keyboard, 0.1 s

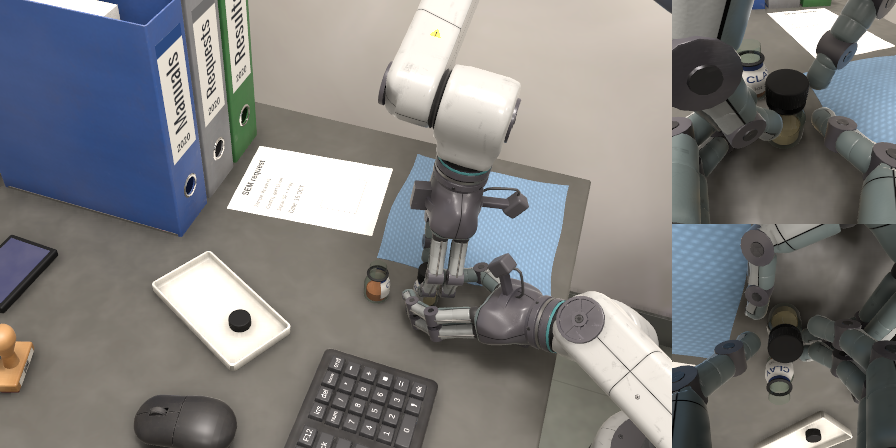R 129 685 636, -10 100 -1, 2 -1 -100, 36, tips 0 -27 145, 12 26 146, -12 27 147. L 129 718 631, -73 34 59, 63 0 77, 43, tips 0 30 146, 12 -30 147, -12 -30 147. Camera 740, 1 69 72, 100 -2 0

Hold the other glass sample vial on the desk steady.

R> r1 s1 e1 l1 z2 L> x10 thumb 0 -2 0 index 0 1 0 middle 0 2 0
